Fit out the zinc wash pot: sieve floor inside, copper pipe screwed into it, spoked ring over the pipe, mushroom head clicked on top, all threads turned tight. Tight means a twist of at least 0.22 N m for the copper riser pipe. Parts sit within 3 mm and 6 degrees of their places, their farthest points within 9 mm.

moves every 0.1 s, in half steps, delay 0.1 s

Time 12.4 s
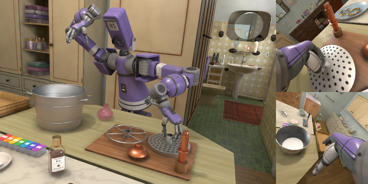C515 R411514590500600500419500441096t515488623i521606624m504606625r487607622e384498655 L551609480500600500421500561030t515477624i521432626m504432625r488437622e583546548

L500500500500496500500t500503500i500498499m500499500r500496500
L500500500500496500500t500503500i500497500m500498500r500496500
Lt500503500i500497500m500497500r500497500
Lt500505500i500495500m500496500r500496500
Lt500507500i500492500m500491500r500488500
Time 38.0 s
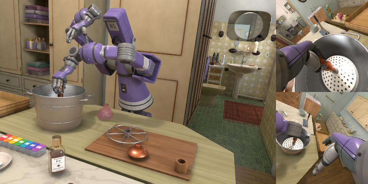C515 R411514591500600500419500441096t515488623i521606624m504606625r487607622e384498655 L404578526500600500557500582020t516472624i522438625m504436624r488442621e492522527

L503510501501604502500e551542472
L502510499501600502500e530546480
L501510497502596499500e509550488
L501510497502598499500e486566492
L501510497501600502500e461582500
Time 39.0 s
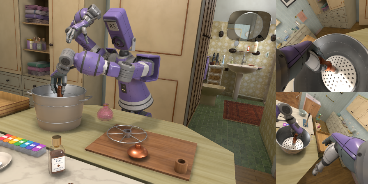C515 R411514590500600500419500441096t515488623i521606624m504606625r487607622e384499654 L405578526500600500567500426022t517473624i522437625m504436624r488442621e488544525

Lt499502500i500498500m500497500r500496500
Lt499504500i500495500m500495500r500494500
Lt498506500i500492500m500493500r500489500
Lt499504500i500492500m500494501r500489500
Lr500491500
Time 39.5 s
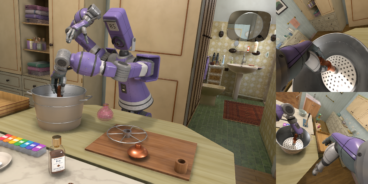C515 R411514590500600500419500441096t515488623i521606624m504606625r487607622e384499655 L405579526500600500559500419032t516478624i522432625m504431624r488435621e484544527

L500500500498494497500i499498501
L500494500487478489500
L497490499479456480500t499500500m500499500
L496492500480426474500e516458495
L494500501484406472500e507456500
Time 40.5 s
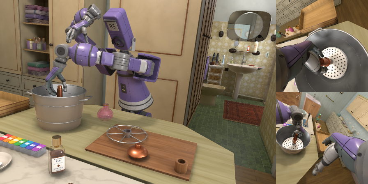C515 R411514590500600500419500441096t515488623i521606624m504606625r487607622e384499655 L404578526539592507591460512039t515480624i521427626m504426625r488426622e481531530

L502500492500394496500e504486502
L506500490500394500500
L505500492501394502500
L506498494498396501500e505484501
L508500498500400500500t500496500i500506499m500504500r500504500e502482503
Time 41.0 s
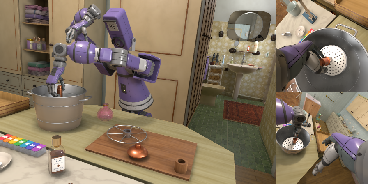C515 R411514590500600500419500441096t515488623i521606624m504606625r487607622e384499654 L404578525520589541541454579039t515480624i521427626m504426625r488426622e480527532

L506500499500414500500m500505500r500505500e500488504
L506504499500434500500t500496500i500506500r500505500
L502500499500466500500t500497500i500499500m500505500r500504500
Lt502496500i500501500m501500500r500504500
Lt503489498i500505498m500501499
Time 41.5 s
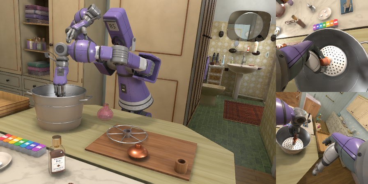C515 R411514590500600500419500441096t515488623i521606624m504606625r487607622e384499655 L404578524491589544483455587031t514477624i521432626m504431625r488432622e480525532

Lt503485497i500509498m500502499r500502500
Lt502492498i500505499m500502499
Lt502492498i499506499m500503499
L500502500500506500500t502491498
L497504499500524500500t502489498i499508498m500504499r500501500
L496508500502550499500r500502500
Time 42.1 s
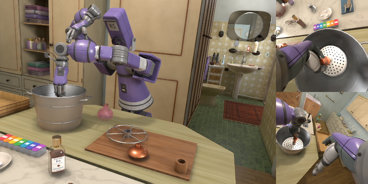C515 R411514590500600500419500441096t515488623i521606624m504606625r487607622e384499655 L404578524491589544484455588028t515475624i521432625m504431625r488435621e480525533

L492510502502582499500t501487497i500509498m501504499e499510498
L490510506503604501500t500485497i500510498e501512497
L492510510503616501500t500483496i500510498m501504499e495518496
L493510511502618499500e495522499
L495510512500616500500e493520500
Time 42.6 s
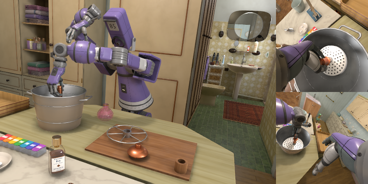C515 R411514590500600500419500441096t515488623i521606624m504606625r487607622e384499655 L404578525524589538548455575027t516475624i521433625m504432624r488437621e480527532

L498510513502620499500e488522503
L501510513502618499500e483524503
L503510512503616498500e481522507
L504510511503620498500e480518509
L506510510501620497500
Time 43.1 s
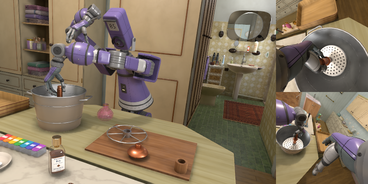C515 R411514590500600500419500441096t515488623i521606624m504606625r487607622e384499655 L404578526545589498589455497027t516475624i521433625m504432625r488437621e477531533

L510510508501618497500
L511510507501616497500
L512510505501616497500e488508507
L513510502501618497500e490504506
L512510497498616497500e493504504
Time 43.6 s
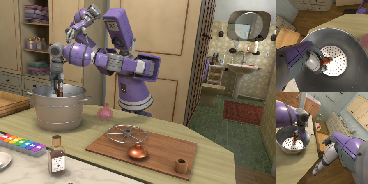C515 R411514590500600500419500441096t515488623i521606624m504606625r487607622e384499655 L405579526520589460541455421027t515475624i521433625m504432624r488437621e473534535

L511510496498618497500e495508503
L510510494499618498500e500504500
L508510490499616498500e503502498
L507510489497616499500e508500493
L505510488497610499500t500490498i499506499m500502500e509500492
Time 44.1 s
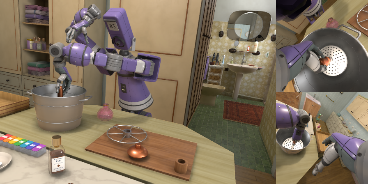C515 R411514591500600500419500441096t515488623i521606624m504606625r487607622e384498655 L406579526475589463451455425027t515475624i521433625m504432625r488437621e473534535

L503510489499596498500t500498500i500501500m500501500
L499510491499570498500t500501500i500499500m500499500r500499500
L499508494498538501500t500501500i500498500m500498500r500498500
L498508497498512501500t500501500i500497500m500497500r500497500
Lt500502500i500497500m500496500r500497500
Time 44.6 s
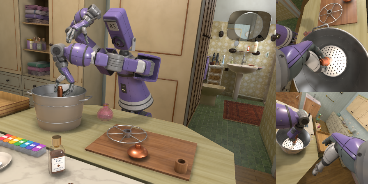C515 R411514591500600500419500441096t515488623i521606624m504606625r487607622e384499655 L406579525456589488414455476031t515478624i521432625m504432624r488436621e475534534

Li500497500
hold
Lt500499500r500499500
L500496500500484500500t501500500i500498500m500499500r500494500
L500490500500464500500t500501500r500493500
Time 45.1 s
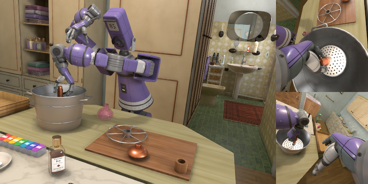C515 R411514590500600500419500441096t515488623i521606624m504606625r487607622e384498655 L405580525456589488414455476036t515479624i521428625m504428624r488432622e475534534

L500492504500432500500
L498496508500400500500e491498508
L494500510500384500500m500499500
L492500507500382500500
L491502505500378500500m500499500e495500503
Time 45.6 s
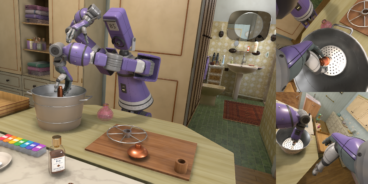C515 R411514590500600500419500441096t515488623i521606624m504606625r487607622e384498655 L406578526477589460455454423038t515480624i521426625m504427625r488426622e473534535

L490500503500378500500e498496501
L492500502500378500500e505492497
L491500501500380500500m500500501
L491500496500380500500
L490500494500378500500
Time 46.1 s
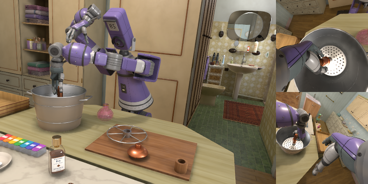C515 R411514590500600500419500441096t515488623i521606624m504606625r487607622e384498655 L405578526525589462548454425039t515480624i521426625m504426625r488426622e473533536

L492500495500380500500e517490490
L496500493500382500500e521486488
L497500490500380500500e522486490
L498502489500380500500e520486491
L498498489498380501500e519480493
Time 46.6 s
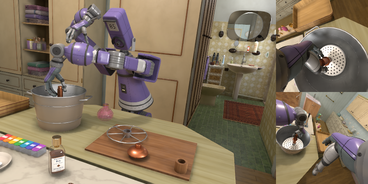C515 R411514590500600500419500441096t515488623i521606624m504606625r487607622e384499654 L404578526546589505588454508039t515480624i521426625m503426626r488426622e476531533

L502502492498380501500e517484493
L504500491500380500500
L507500491500378500500
L506498494500378500500e506480503
L507500496500380500500e504476507
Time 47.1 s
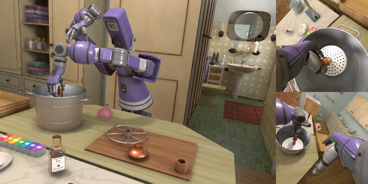C515 R411514590500600500419500441096t515488623i521606624m504606625r487607622e384499654 L404578525517589542534454582039t515480624i521426625m503426626r488426622e480527532

L510500497500378500500
L510502501500382500500
L508500502500380500500
L508500505499380498500t500499500i500501500m501502499r500502500e489490513
L508500505499392498500t500496500i500504500m501506499r500505500
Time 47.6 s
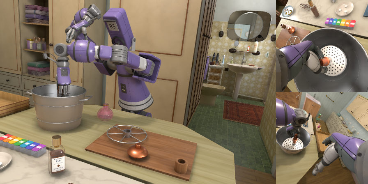C515 R411514590500600500419500441096t515488623i521606624m504606625r487607622e384499655 L405578524470589534442454567039t515480624i521426625m504426626r488426622e480524533

L505500504499414498500m500505500
L504500502500446500500t500496500i500504500m500504500r500505500
L501500502500478500500t500497500i500504500m500499500r500504500
Lt500501500i500501500m500499500
Lt500495499i500501500m500502500r500503500
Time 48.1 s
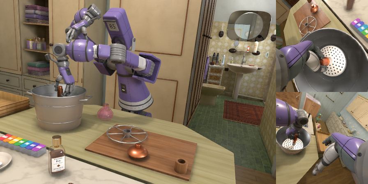C515 R411514590500600500419500441096t515488623i521606624m504606625r487607622e384499654 L405578525457589514416455529031t515477624i521432625m504430625r488433622e478523535

Lt501491498i500503499m500504499
L499504498500516500500t501493499
L498508497500536500500t501492499
L496508493501570502500t500491498i500504499
L491510493501600502500t499488497i500504499m500504499e510506489
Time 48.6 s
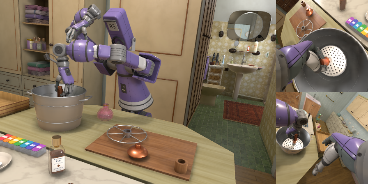C515 R411514591500600500419500441096t515488623i521606624m504606625r487607622e384499654 L405579525460589521422455543028t516476624i521433625m504431625r488435622e478523535

L490510494500616500500t499486497i500505499e509504492
L489508497500620500500t499484496i500505499e509506492
L490508499500620500500i499506499m501505499e508512490
L488510500501622502500e506520490
L489508502501622502500e500518493
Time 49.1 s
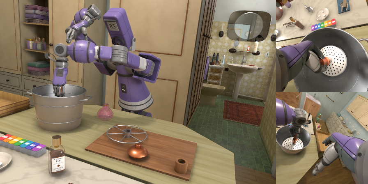C515 R411514591500600500419500441096t515488623i521606624m504606625r487607622e384499654 L404579525499589545498455589027t516475624i521434624m504431624r488435622e480525533

L491508505501622502500e499520494
L492508507502622499500e497520499
L495508508502622499500e491522501
L496510509503622501500e489522502
L499510510503622501500e486520504
